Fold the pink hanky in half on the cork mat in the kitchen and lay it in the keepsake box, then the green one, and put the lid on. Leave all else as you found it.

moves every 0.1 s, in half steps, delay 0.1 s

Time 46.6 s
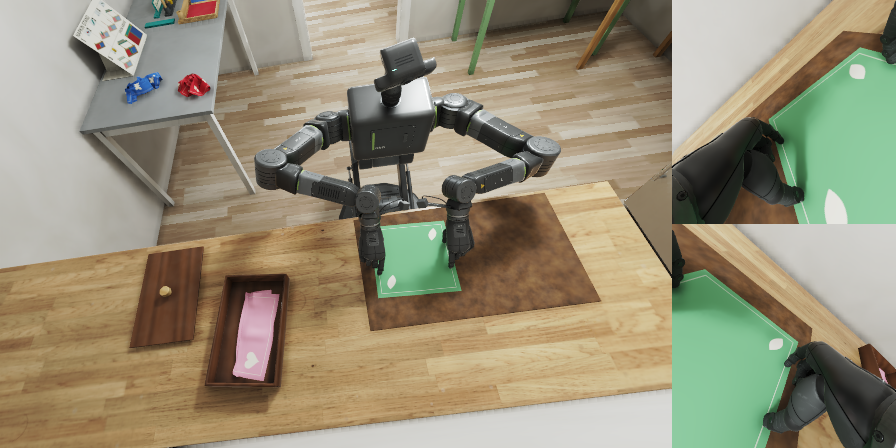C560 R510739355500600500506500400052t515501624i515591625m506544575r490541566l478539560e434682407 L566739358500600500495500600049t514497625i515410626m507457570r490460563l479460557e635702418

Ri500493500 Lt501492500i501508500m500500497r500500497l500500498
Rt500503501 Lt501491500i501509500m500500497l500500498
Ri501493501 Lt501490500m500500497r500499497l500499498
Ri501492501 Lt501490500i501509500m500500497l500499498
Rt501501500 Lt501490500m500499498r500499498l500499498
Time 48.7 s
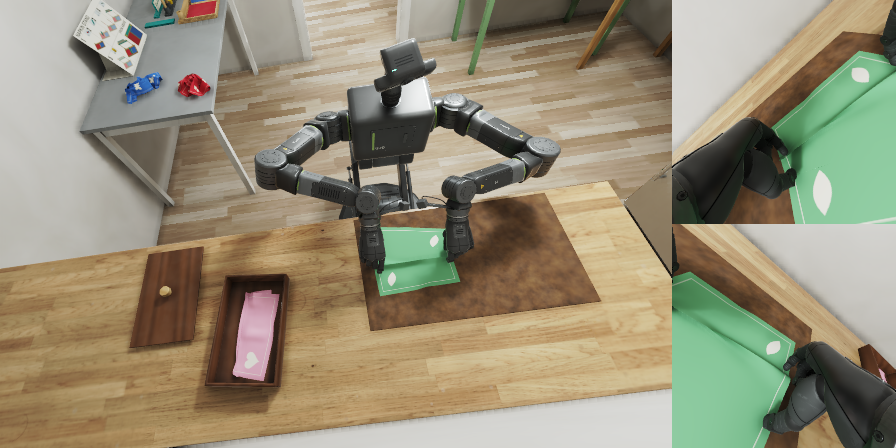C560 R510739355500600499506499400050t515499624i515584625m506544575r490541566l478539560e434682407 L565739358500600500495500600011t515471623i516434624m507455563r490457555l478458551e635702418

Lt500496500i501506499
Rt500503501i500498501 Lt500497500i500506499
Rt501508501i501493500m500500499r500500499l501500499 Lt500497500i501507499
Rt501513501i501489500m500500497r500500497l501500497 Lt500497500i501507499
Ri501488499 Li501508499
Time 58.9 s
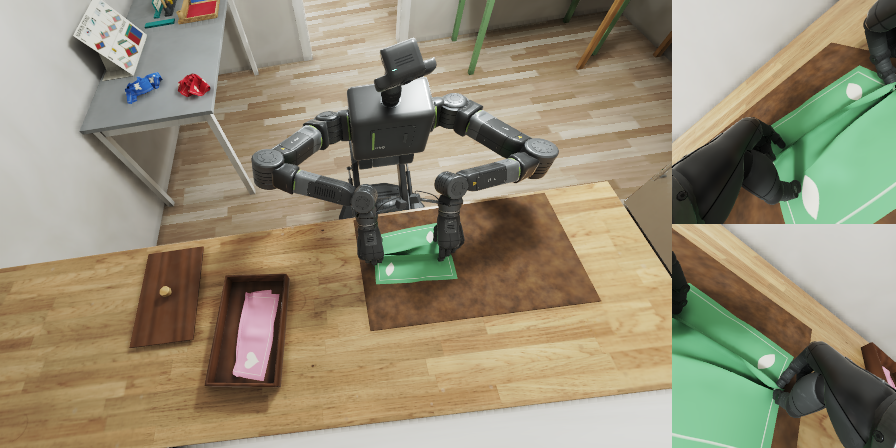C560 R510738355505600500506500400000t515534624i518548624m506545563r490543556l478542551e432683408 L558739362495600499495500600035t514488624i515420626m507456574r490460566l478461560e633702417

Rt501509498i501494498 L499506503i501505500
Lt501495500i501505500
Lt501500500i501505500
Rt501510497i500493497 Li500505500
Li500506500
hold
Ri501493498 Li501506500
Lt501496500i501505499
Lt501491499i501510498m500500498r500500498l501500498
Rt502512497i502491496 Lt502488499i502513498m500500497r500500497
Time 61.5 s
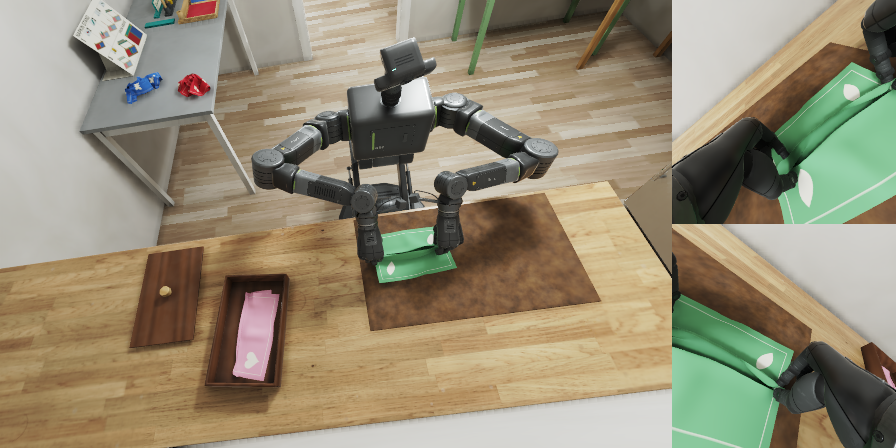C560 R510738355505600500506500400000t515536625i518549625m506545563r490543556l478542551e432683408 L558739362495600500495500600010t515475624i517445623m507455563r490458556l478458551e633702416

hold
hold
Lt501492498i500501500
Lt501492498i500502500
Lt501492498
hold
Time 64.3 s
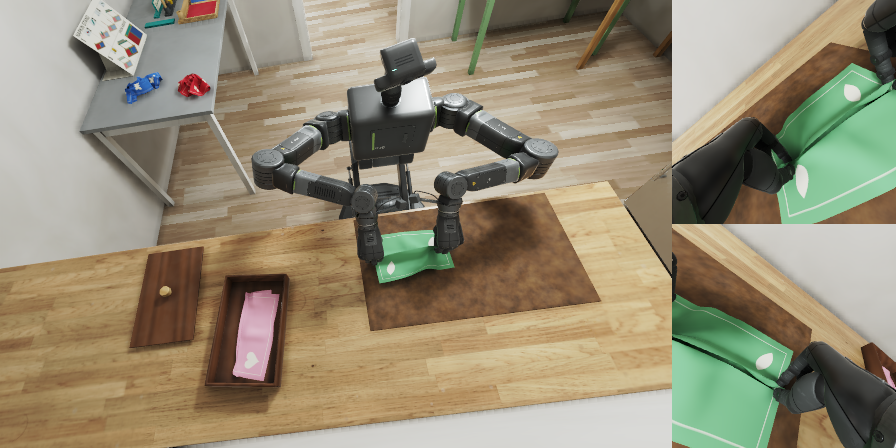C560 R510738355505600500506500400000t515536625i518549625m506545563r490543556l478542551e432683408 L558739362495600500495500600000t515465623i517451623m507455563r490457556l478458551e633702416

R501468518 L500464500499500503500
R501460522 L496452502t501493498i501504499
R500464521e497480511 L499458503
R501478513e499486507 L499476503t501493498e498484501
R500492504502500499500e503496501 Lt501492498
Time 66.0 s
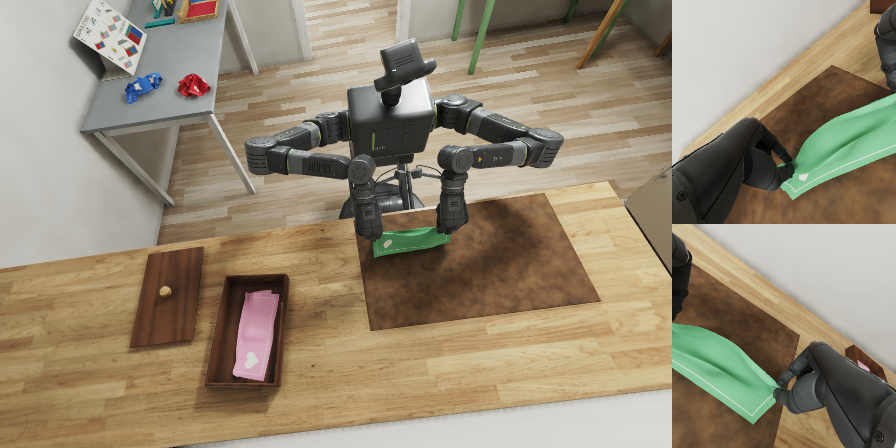C560 R510718365506600500506500400000t515536625i518549625m506545563r490543556l478542551e429673415 L558718368493600499495501600000t515464624i517450625m507455563r490457556l478458551e632691418

R502500453504500500500 L502502453506502499500
R504522432507500501500 L502522433506502499500
R505530422507500501500 L503530423505500502500e475514480
R505530422507500501500 L503530423505500502500
R505528426504500500500 L505528426505500502500
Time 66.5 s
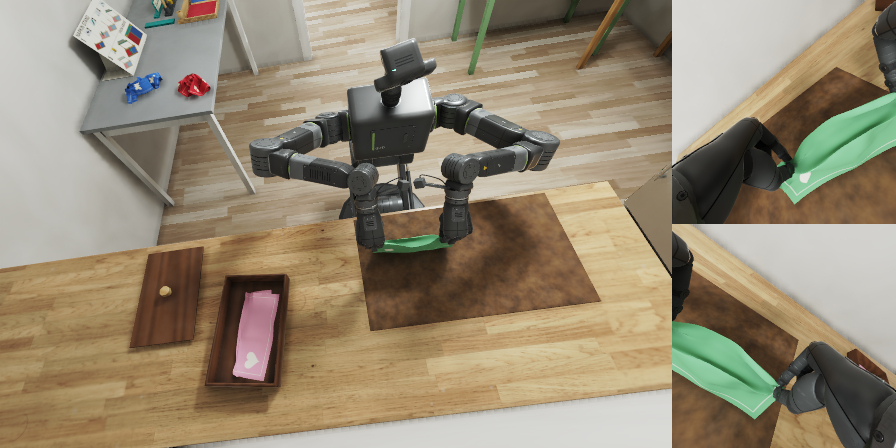C560 R511717355506600505506504400000t515536625i518549625m506545563r490543556l478542551e434674411 L558717358493600504496495600000t515464624i517450624m507455563r490457556l478458551e628691415

R504530432504500500500 L504530432504500500500
R503532435504500500500 L503534435504500500500
R501536440504500500500 L503536439504500500500
R502538446504500500500 L504538445504500500500
R504538450504500500500 L504538450503500501500
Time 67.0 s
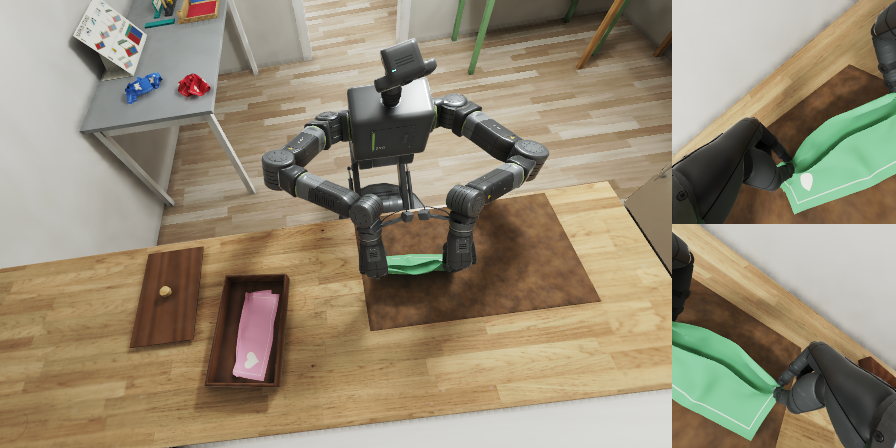C560 R511725338506599510506510401000t515536625i518549625m506545563r490543556l478542551e442680404 L559726341493599510496490599000t515464624i517450624m507455563r490457556l478458551e621695410

R503538451504500500500 L503538451504500500500
R503538451503500501500 L503538451504500500500
R503540451503500501500 L503538451504500500500e458512482
R502530462503500501500 L502532462503500501500
R501514481
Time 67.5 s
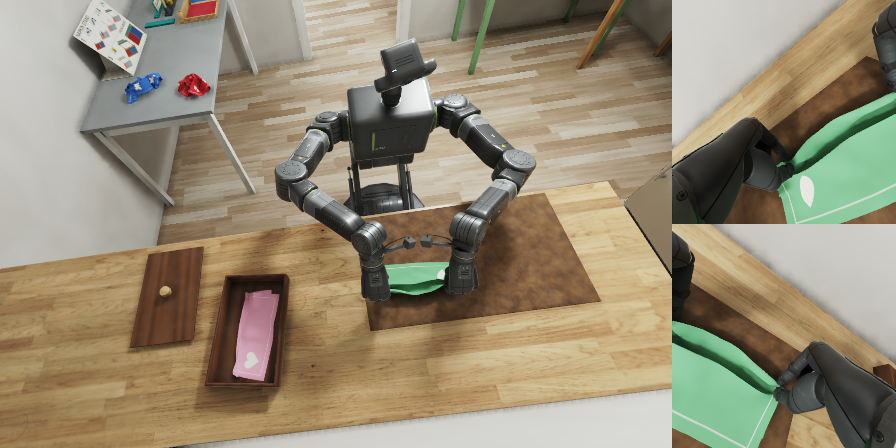C560 R512735325505599514506514401000t515536625i518549625m506545563r490543556l478542551e450687398 L560735328493599514496486599000t515464624i517450624m507455563r490457556l478458551e612700406

hold
hold
hold
hold
hold
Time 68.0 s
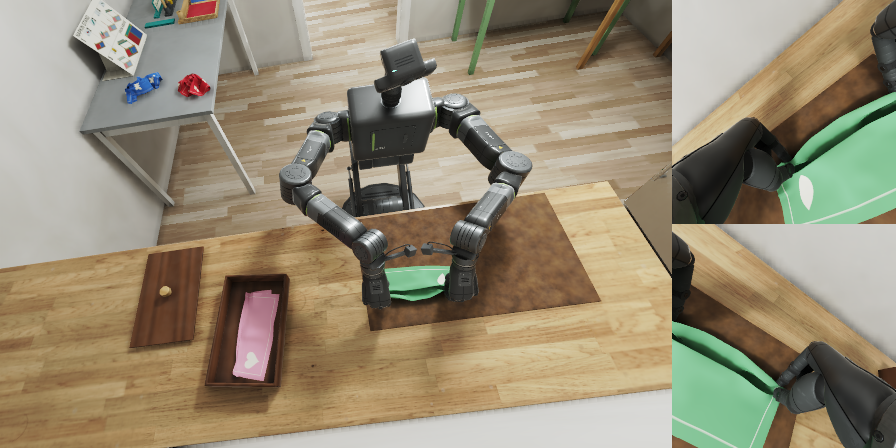C560 R512737323505599515506514401000t515536625i518549625m506545563r490543556l478542551e452688397 L560737326493599514496485599000t515464624i517450624m507455563r490457556l478458551e611700405

hold
hold
hold
hold
L501498502
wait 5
R508462523499504498500 L506462511499506498500
R515426544498510496500e491456516 L513426520499512494500
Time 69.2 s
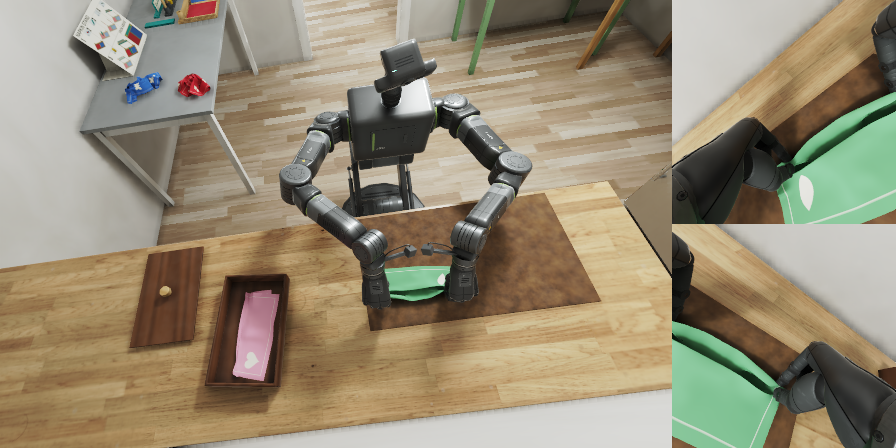C560 R512737323505599515506514401000t515536625i518549625m506545563r490543556l478542551e452688397 L560737326493599515496485599000t515464624i517450624m507455563r490457556l478458551e611700405

R521400559497512495500e490442524 L521400525498516492500
R522408561497514495500e495444523 L519406526497518490500
R524424555497516495500e501456518 L519422514497520490500
R528438551495520496500 L520438503496524489500
R533456548494522494500 L523456492495528487500
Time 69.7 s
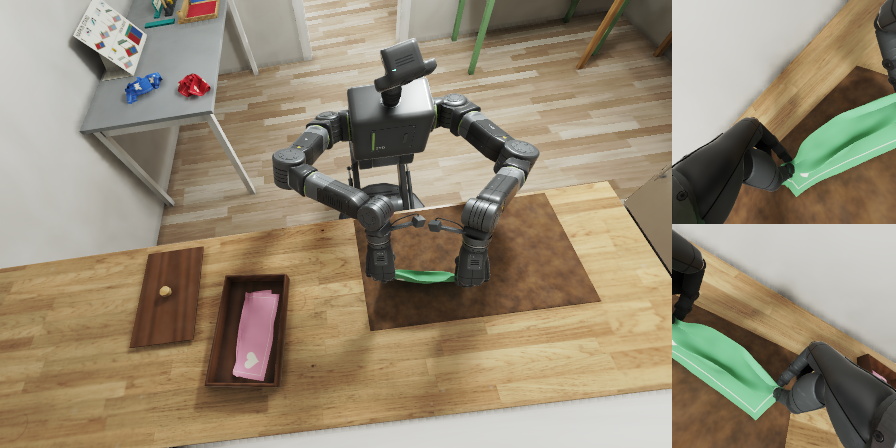C560 R517719334511599511497512401000t515536625i518549625m506545563r490543556l478542551e450676402 L564719330501599513508487599000t515464624i517450624m507455563r490457556l478458551e612691407

R538468548493524492500 L523468487491532484500
R541476546492526493500 L521476484490534485500
R546478546492528493500 L518478483488534486500
R549482544490528494500 L518480483486534487500
R551482543490528494500 L518482483486536487500
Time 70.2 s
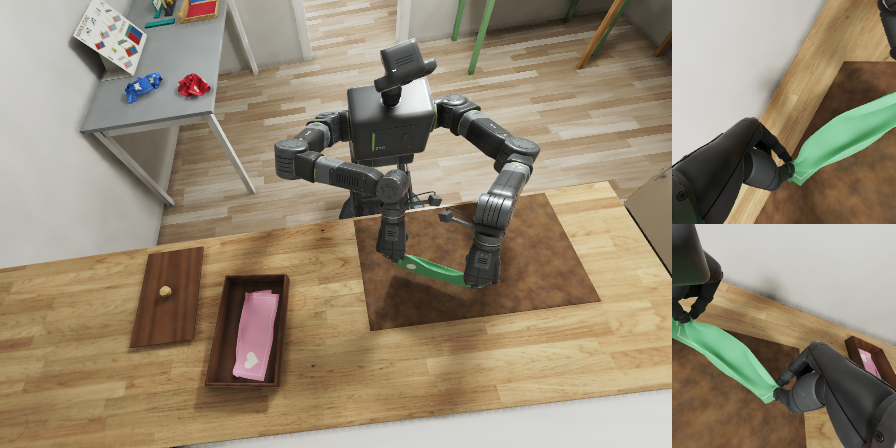C560 R527711346518598501474506403000t515536625i518549625m506545563r490543556l478542551e453669405 L570711326516599503534492594000t515463624i517450624m507455563r490457556l478458551e612688408

R553484542489528497500 L516484484484536488500
R554482541489528497500 L513482486484536488500
R556484540489528497500 L512482489483536489500
R557482537487530498500 L509482491482536492500
R560482535487530498500 L507484492481536494500e523506508
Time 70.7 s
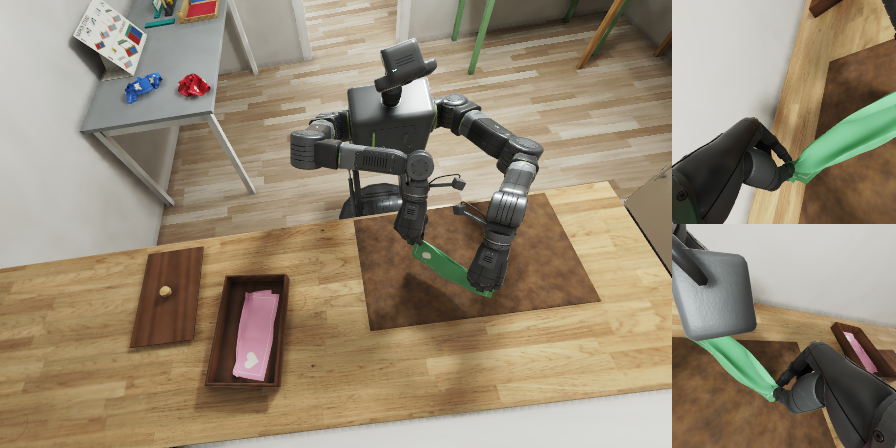C560 R540707354520597487453498412000t515536625i518549625m506545563r490543556l478542551e465662407 L574707321524596484560498580000t515463624i517450624m507455563r490457556l478458551e614689408

R562482534486530499500 L508482493481536494500
R563484532487528501500 L509482495481536494500
R565482531486528503500e597504510 L505482497480538497500
R566482528486528503500e602524503 L504484500481538499500
R562486525488528502500e597530506 L503482501481534499500
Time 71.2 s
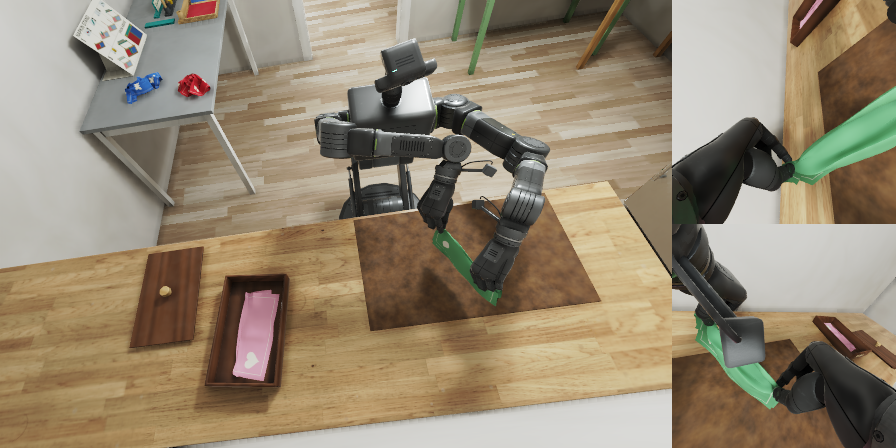C560 R556703361514595472433488427000t515536625i518549625m506545563r490543556l478542551e486659410 L576703318519591462582507557000t515463624i517450625m507455563r490457556l478458551e620691410

R538492515492520502500e567520509 L501490502488522500500
R516494507
L496496502
L494498501500500500500
L496498502
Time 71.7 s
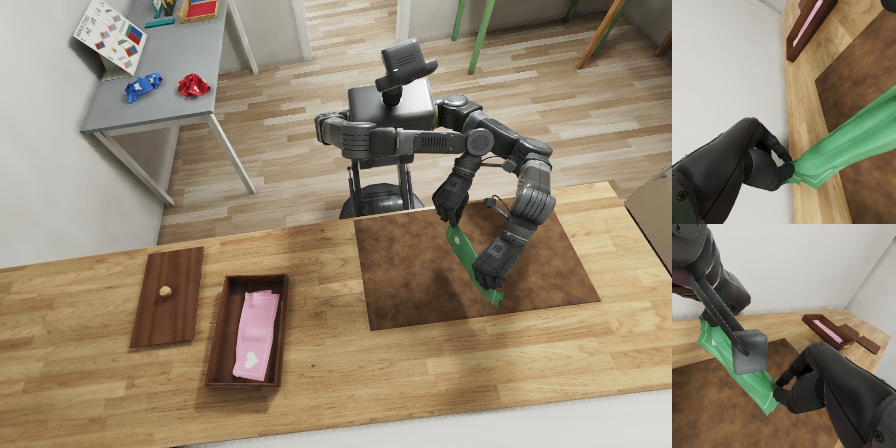C560 R563701363509594466425484436000t515536625i518549625m506545563r490543556l478542551e500662412 L576701318514588454588510545000t515463624i517450625m507455563r490457556l478458551e622693411

hold
hold
B501498499
B504492495
B509483489
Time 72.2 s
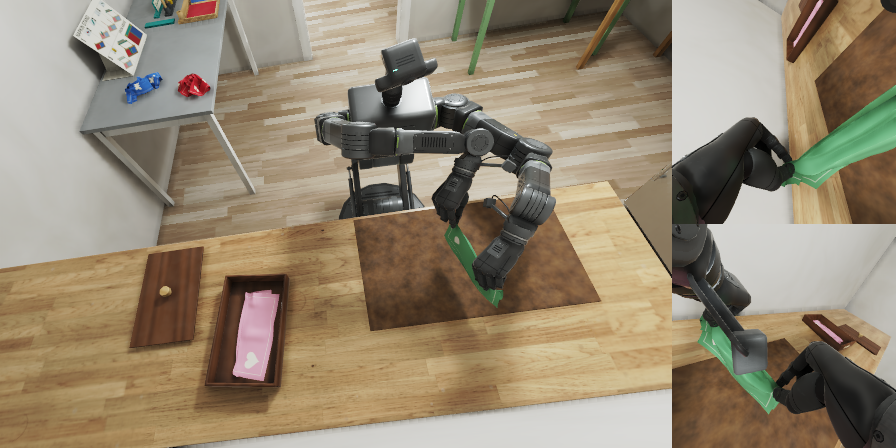C560 R563701363509594466425484436000t515536625i518549625m506545563r490543556l478542551e500662411 L576701318513588454589511545000t515463624i517450624m507455563r490457556l478458551e622693411

B514472482
B519461475
B523452470
L494496501499500498500 B526446466
B528442463
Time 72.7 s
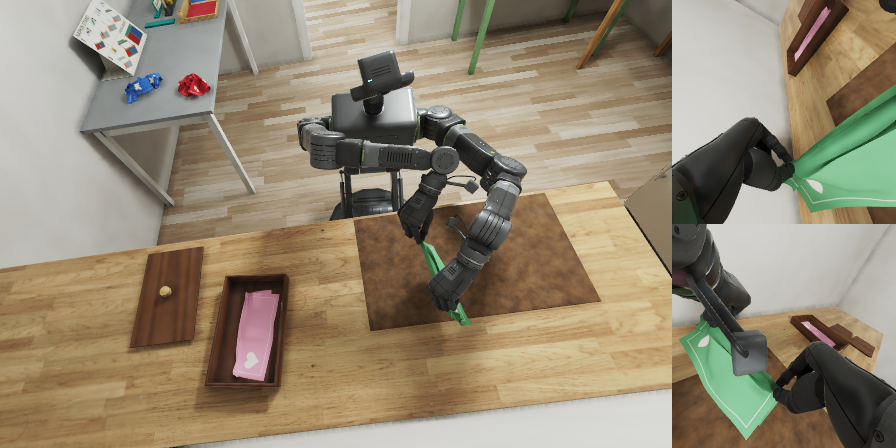C560 R533702350507594466420484442000t515536625i518549625m506545563r490543556l478542551e478662405 L543702304510588453592510538000t515463624i517450624m507455563r490457556l478458551e600693396

B530439461
B530438461
B529439462
B527442463
B525447466
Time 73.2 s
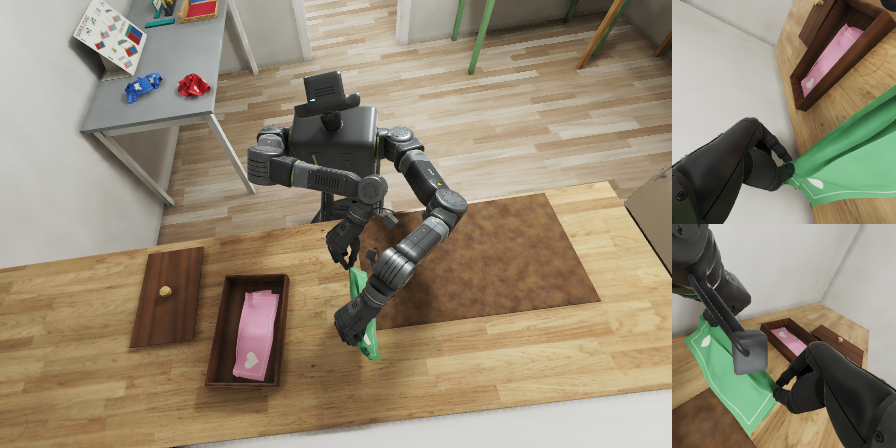C560 R483702334502594465413484453000t515536625i518549625m506545563r490543556l478542551e437662396 L486701287503588452596510525000t515463624i517450624m507455563r490457556l478458551e556693371

B522454471
L505496504 B518463477
B513474483
B508484489
hold
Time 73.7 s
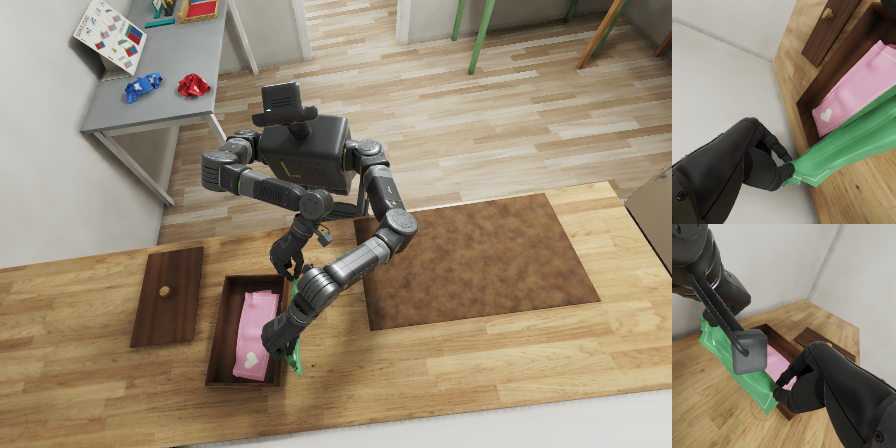C560 R449702329499594465409485461000t515536625i518549625m506545563r490543556l478542551e406662394 L448701281499588452598510516000t515463624i517450625m507455563r490457556l478458551e523693357

hold
R504498503
hold
hold
R491498500499500498500
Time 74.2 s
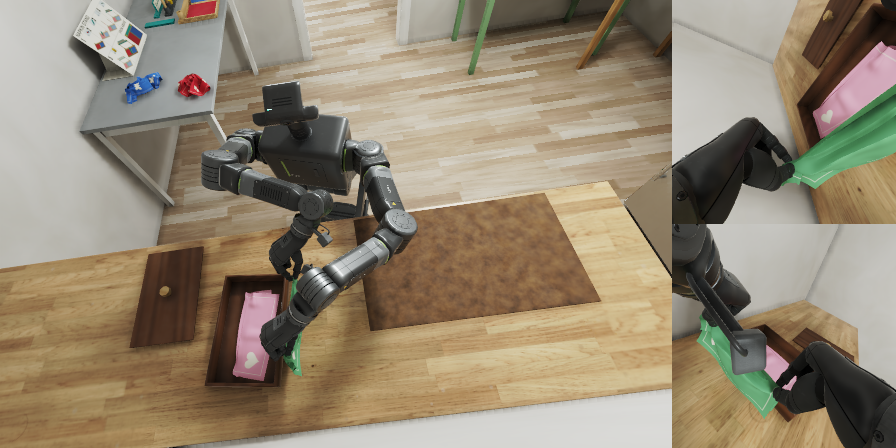C560 R450701329498594465409484461000t515536625i518549625m506545563r490543556l478542551e404662394 L449701281499588452598510516000t515463624i517450625m507455563r490457556l478458551e521693356

hold
hold
hold
hold
R499498503
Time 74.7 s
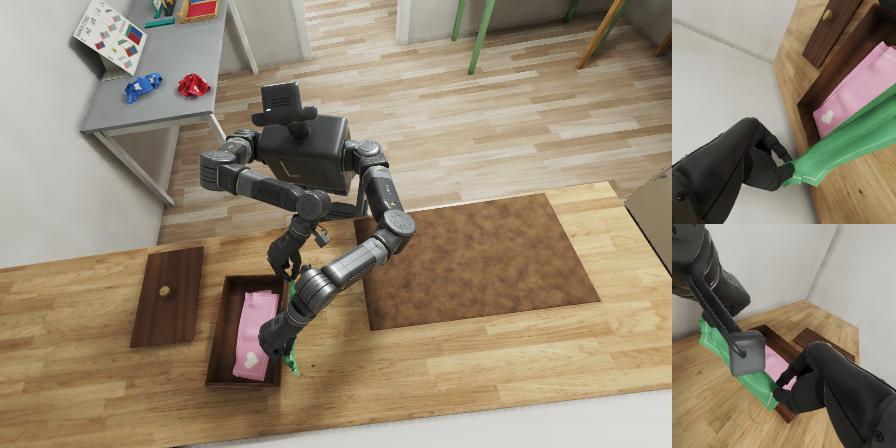C560 R449701328499593465409484461000t515536625i518549625m506545563r490543556l478542551e404662394 L448701281499588452598510516000t515463624i517450625m507455563r490457556l478458551e521693356

R496498502
hold
hold
hold
hold
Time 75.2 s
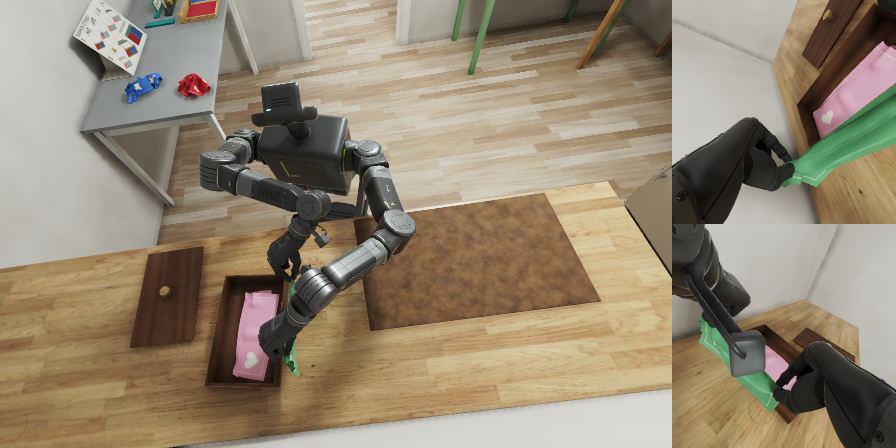C560 R449701328499593465409484461000t515536625i518549625m506545563r490543556l478542551e404662394 L448701281499588452598510516000t515463624i517450625m507455563r490457556l478458551e521693356

hold
hold
hold
R482528508501498497500 L484528509499498498500
R464558513 L467558511501496497500
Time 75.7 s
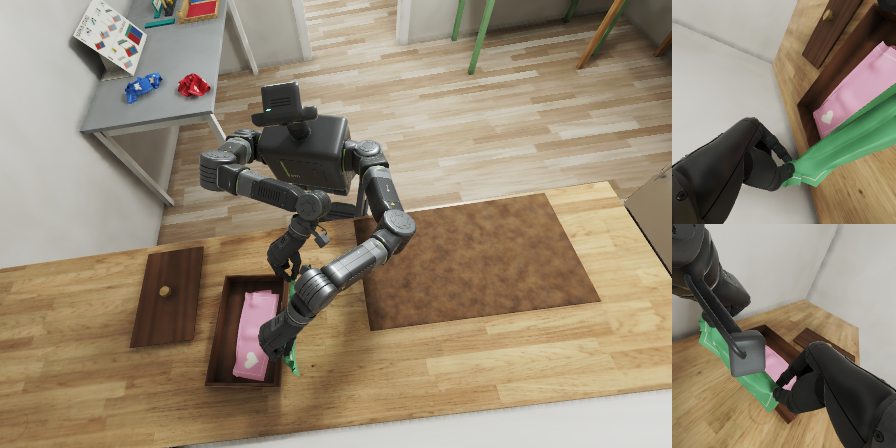C560 R449702328499593464409484461000t515536625i518549625m506545563r490543556l478542551e404662394 L448701281499588452598510516000t515463624i517450625m507455563r490457556l478458551e521693356

R443572513503496496500 L447574511502496495500
R431564508503496494500 L434562509502496495500
R425552505503496494500 L425552509501496493500
R421546505503498494500 L421546507501496493500
R420544503503498494500 L419544506501496493500
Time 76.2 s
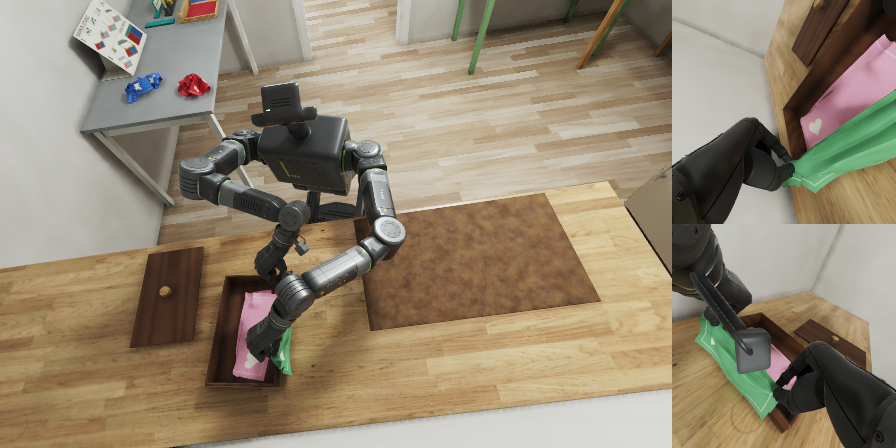C560 R435717330504594466410489458000t515536625i518549625m506545563r490543556l478542551e387667392 L434717283504588453598506520000t515463624i517450625m507455563r490457556l478458551e515698354

R421540502504498491500 L421542502501496493500e419500499
R426540502504498491500 L426538502501496493500
R430538502505498493500 L431536504501496493500
R439538502505496493500 L441538505501496493500
R446538502503496494500 L447540504501496493500
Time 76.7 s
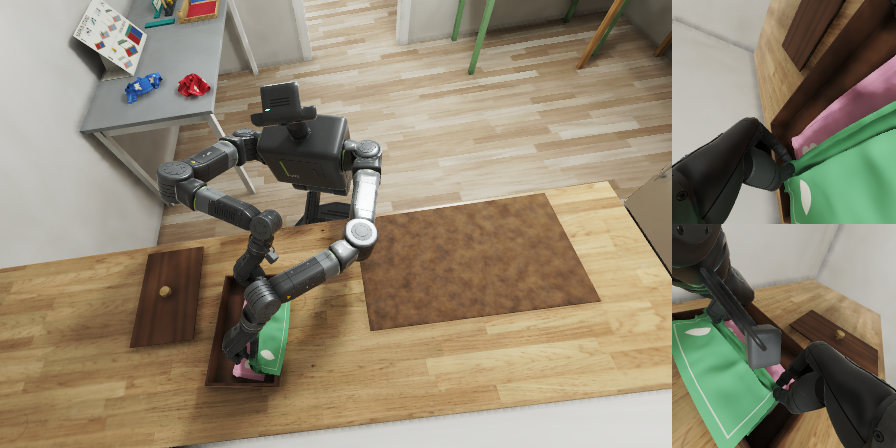C560 R417727330511595470410496456000t515536625i518549625m506545563r490543556l478542551e368672394 L417727283512588455597499523000t515463624i517450625m507455563r490457556l478458551e497699354

R451538502502498495500 L454538503501496493500
R458536503503498496500 L456536504502496495500
R473522501503500496500 L472522504
L489508501499500498500
hold
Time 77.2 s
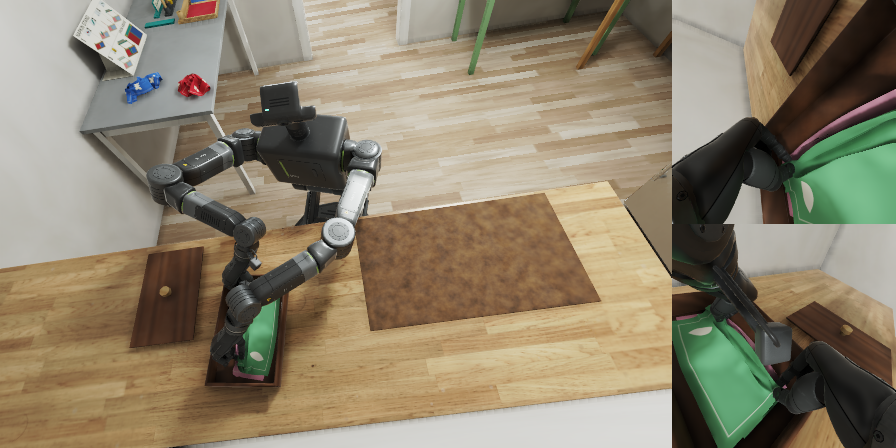C560 R407735330515595472411501455000t515536625i518549625m506545563r490543556l478542551e357678397 L407735283517588456596494526000t515463624i517450625m507455563r490457556l478458551e482702357

R504496503
hold
R501498502 L502498504
hold
hold
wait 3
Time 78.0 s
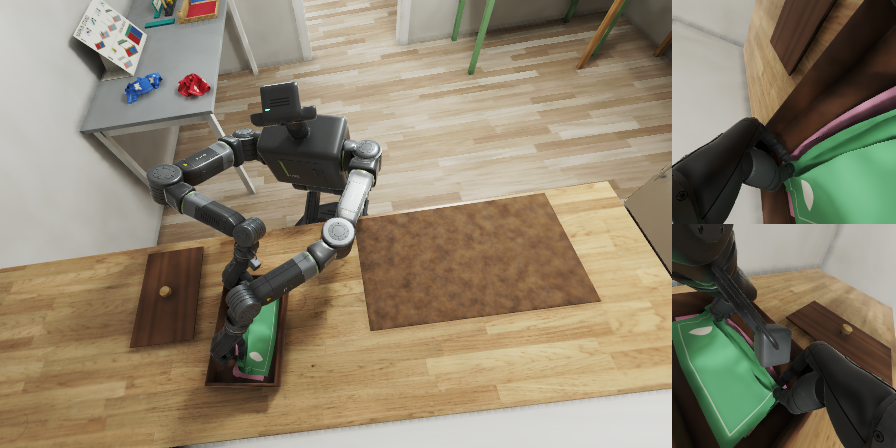C560 R407736330515595472411501455000t515536625i518549625m506545563r490543556l478542551e357678397 L407736283517588456597494525000t515463624i517449625m507455563r490457556l478458551e482702357

hold
R501496502t501511497i501490496
R501494502t500506498i500497499m500499503r500499502l500499501 L501494502t500496499i500502499m500500502r500502502l501501502
Rt500499499i498508500m500499506r500499503l501498505 L501492502t500502500i499493501m499501507r500501504l501501503
R501494502t500495500i498513501m500498509r500499506l501498508 L502492504t500506501i499488501m500503508r500501506l501502507
R501494502t500494500i498514500m500499508r500499505 L504494503i499488501m500501508r500501505l501502506
R501492502t500495500i499509500m500500505 L504494503i499493500m500500505
Rt500498500i500503500r500500502l500500502 Lr500500502l500500502
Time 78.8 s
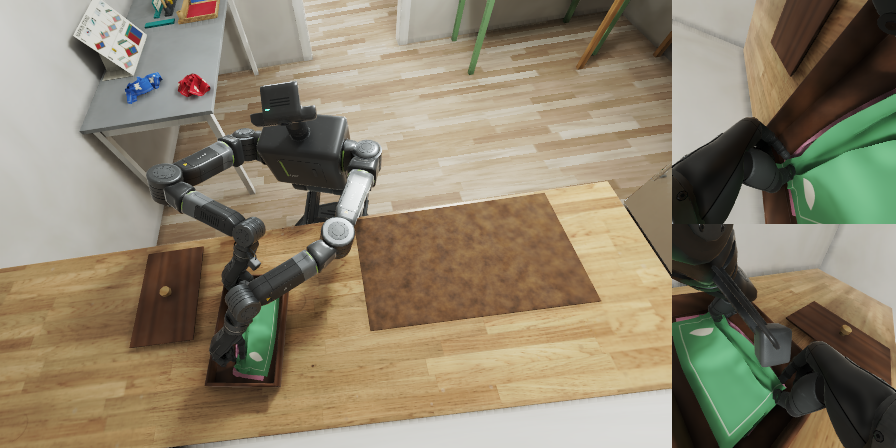C560 R407735330515595472411501455004t515533624i516560626m506543572r490541562l479539558e357678397 L407735283517588455597494525004t515468624i516439625m507457571r490459562l479461557e482701357

R501490502r500500502 L502488504r500500502
R501466502m500500501r500500502 L502466504r500500502l500500501
R504440503t500497500i499502500r500500502 L504438503t500502499i500498500r500500502e485458510
R514420504496500505500t500492500i499508500 L511420503498502505500t500508499i500492500r500500501e504450507
R527416503494502510500t500488500i499512500r500499501 L527414503497506511500t500512500i500488500r500501501
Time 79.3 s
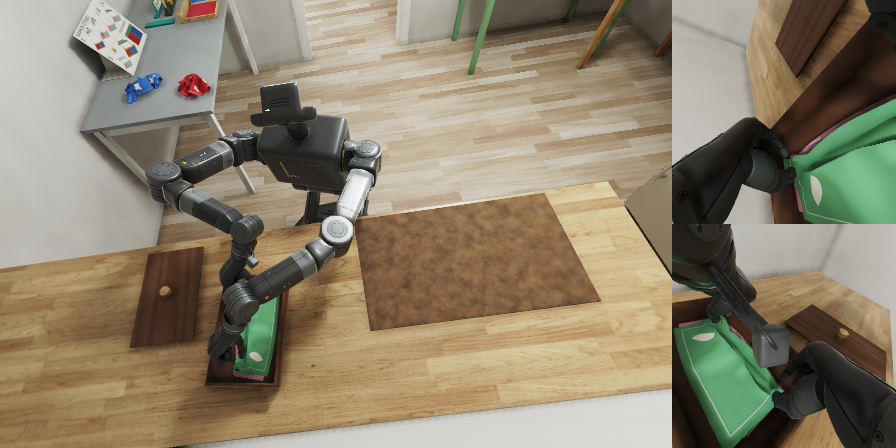C560 R407729330515595472411501455008t515530624i515564626m507543574r490541565l479539560e357675399 L407729283517588456597494525008t515469625i515437625m506457574r490459565l479461559e481698358

R552418503491506521500t500491500 L552420503495510521500
R569428501487510526500i500505500 L569428501494514526500
R556456501489508522500 L556454501495510521500
R526480502 L527478503499506510500
L500496504
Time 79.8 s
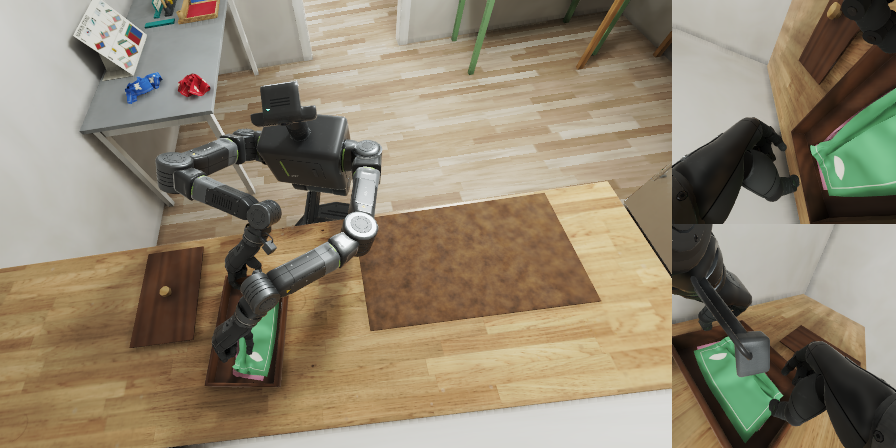C560 R418712330500594465410485460025t515519624i515575626m507543575r490540566l479539560e372665397 L417712283500587451598509518026t515481625i515425625m506456574r490460566l479461559e498693355

hold
hold
hold
hold
R504498503 L504498503
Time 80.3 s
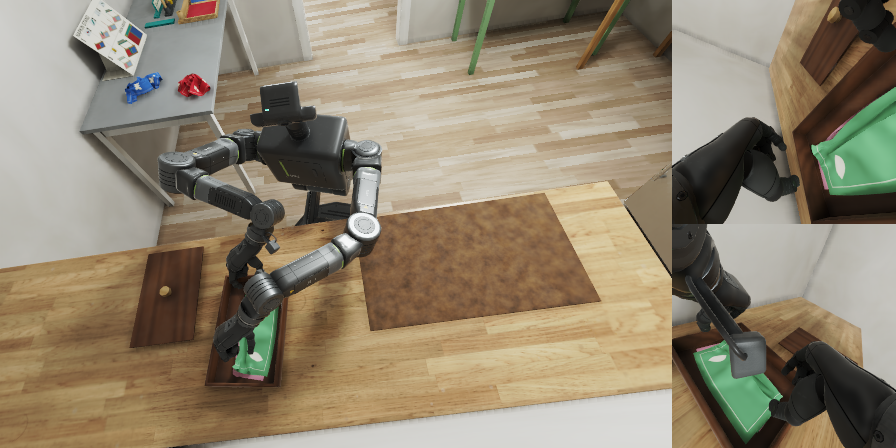C560 R417712330499593464410484460026t515519624i515575626m507543575r490540566l479539560e373665397 L417712283500588452598510517026t515481625i515425625m506456574r490460566l479461559e499693355

R502498504
hold
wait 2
Rt500499500i500502500
Rt500493501i501509501m499499509r500499505l500499501
Rt500482501i502519501m498513533r499501524l502497513
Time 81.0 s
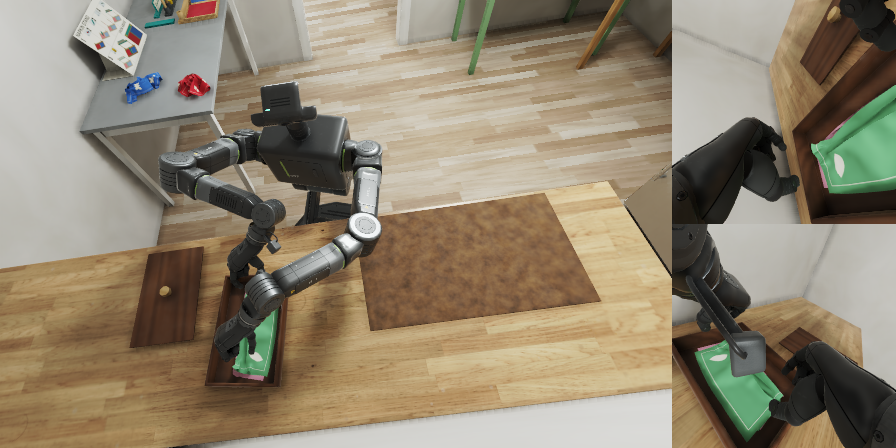C560 R418712330499593464410484460027t515518624i515576626m506543575r490540566l479539560e373665397 L417712283500588452598510517026t515481625i515425625m506456574r490460566l479461559e499693355

Rt501476500i505525499m498542547r497526550l499509538
Rt501478498i504517498m498555538r497557549l493542546
Rt500486497i504511497m500544516r499557529l491562529
Rt500493498m500523502r500537506l494553505
Rm500513500r500516498l498528493
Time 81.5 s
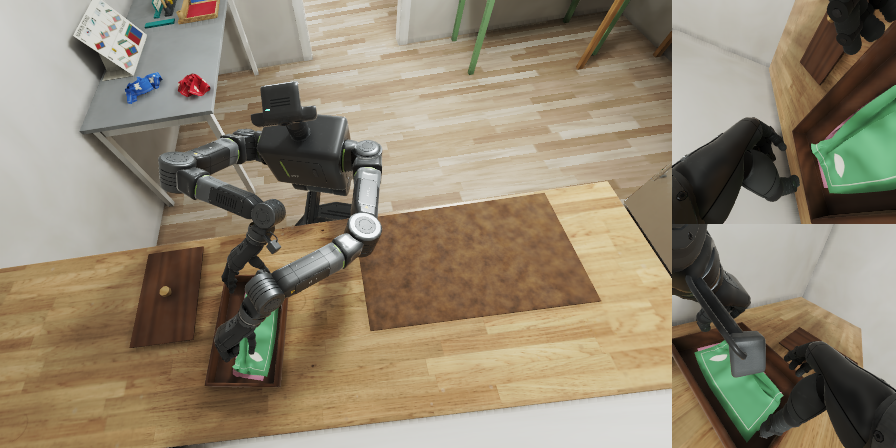C560 R418712330499593464410484460095t515490623i520603624m504597625r488593623l472587609e373665397 L417712283500588452598510517026t515481625i515425625m506456574r490460566l479461559e499693355

Ri500501500r500511499l501511495
Rt500502501i500499501m500499500r500505499l501502499
R473500501507496501500t500511502i500488502m500490500r500493500l501493503 L528494510505500502500
R430504502519488501500t500516502i500484502m500488500r500489500 L571488518514500501500
R395506501526484502500t500513501i500487500m500488500r500489500l500493503 L609482524522498499500
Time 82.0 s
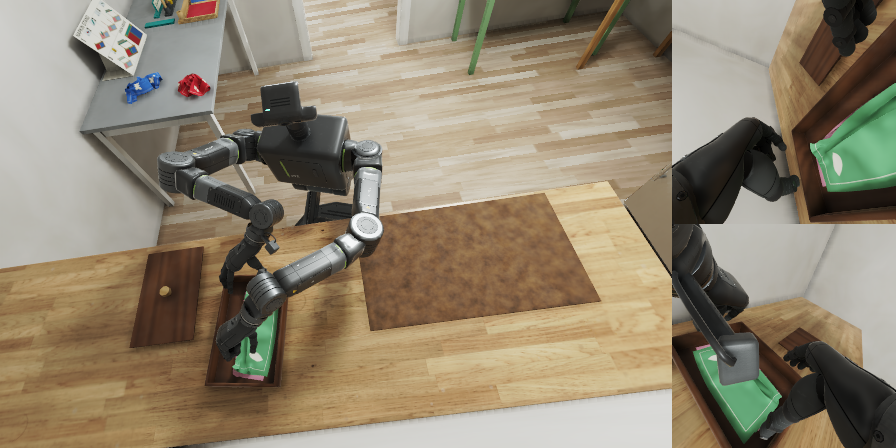C560 R415712330499594467410485458090t515493624i521598626m504598625r488600622l472599605e372665397 L420711284499589454598510517026t515481625i515425625m506456574r490460566l479461559e500693355

R385508502529480502500i500491499m500488500r500489500l500494503 L617480527525498500500e584494504
R383508503530480504500i500490500m500488500r500489500l500490503 L621480529527498499500e583492509
R383508503530480504500t500502498i500495500m500495500r500489500l500489502 L621480529525498500500e580494513
R385506502525480504500t500507499i500495500m500495500r500495500l500493501 L621482529527500499500
R382504501520480503500t500509500r500497500l500497500 L620480527525500500500
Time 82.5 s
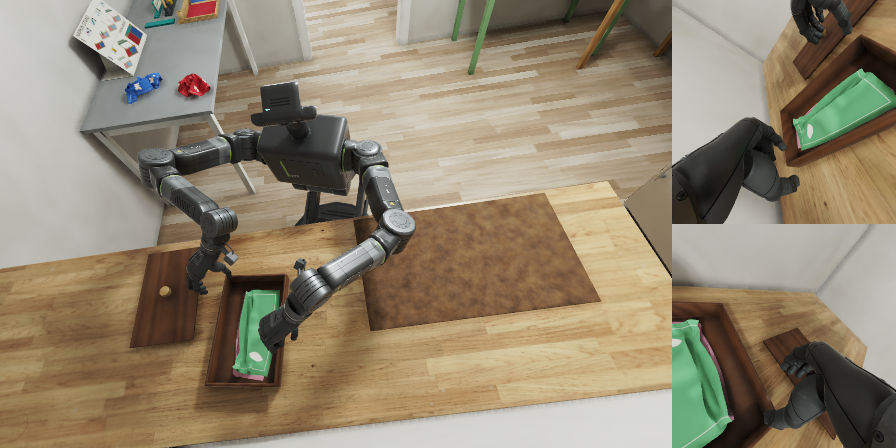C560 R388715331500600491419495442063t515505625i521582626m504583625r488583622l472584609e353669406 L448708290500596472598506521026t515481625i515425625m506456574r490460566l479461559e521693356

R383502503513478502500t500502500i500496500m500497500 L620482527527500499500
R382500506508478502500t500501500i500499500m500499500 L618482528527498499500
R385498506504478503500t500501500e442524557 L618482528527498499500
R382498506501478502500t500506500i500498500m500498500e447526557 L620482527525498500500
R384498505500478500500t500502500i500501500m500500499e452528554 L594484521521500500500
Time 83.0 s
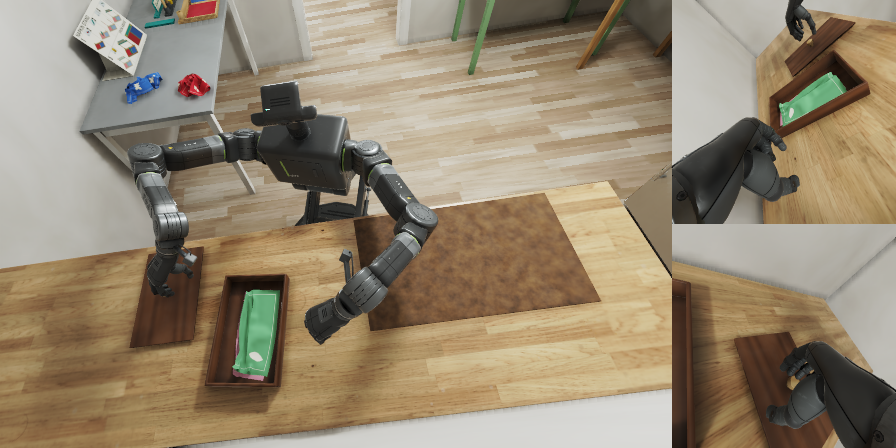C560 R359716332500600500431500428054t515511625i521580625m504580626r488581622l472583609e338675417 L477704297500600493597502522026t515481625i515425625m506456574r490460566l479461559e536693360

R382498506500478500500t500501500m500501500e458530548 L550490511
R410498506498482501500m500501500
R450500505
hold
hold
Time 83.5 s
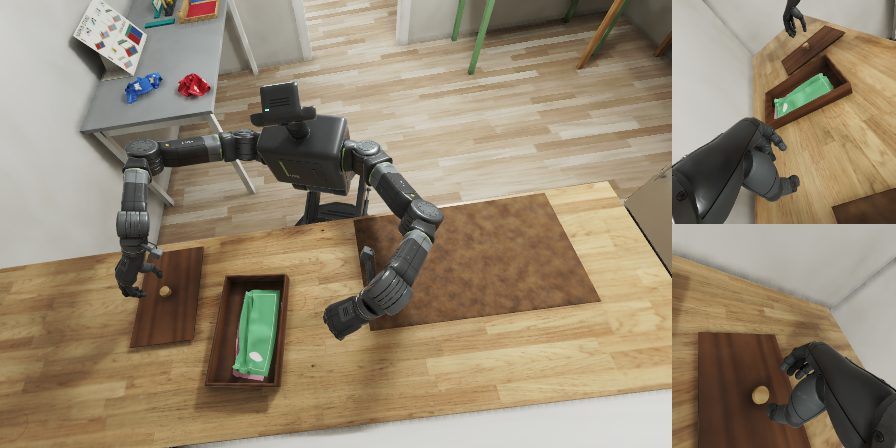C560 R339716333500600499441499419052t515513625i521580625m504580625r488581622l472583609e329681428 L486703300500600500598500522026t515481625i515425625m506456574r490460566l479461559e540692362

hold
hold
hold
R499498503 L497498504
L496498502
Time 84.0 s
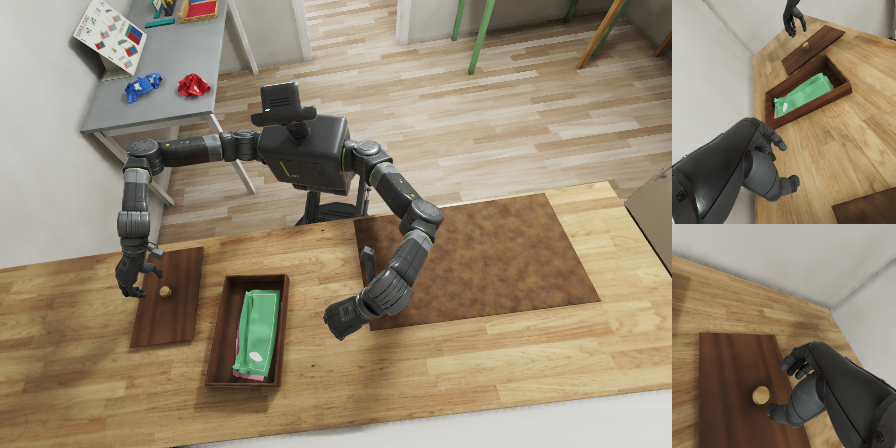C560 R339716333499600499441499419052t515513625i521580625m504580625r488581622l472583609e329681428 L486703299500600500598500522026t515481625i515425625m506456574r490460566l479461559e540692362

R499496503
hold
hold
R501498502
R501504502
R499530503
